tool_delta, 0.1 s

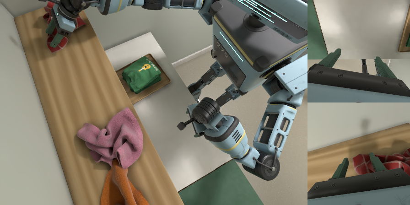R -406 555 480, -71 62 -34, -43 1 90, 63. L 181 772 182, 0 100 2, -26 -2 97, 103. Base. Camera 1044, 0 94 35, 100 0 0

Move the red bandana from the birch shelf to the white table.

R493501511 L500500500
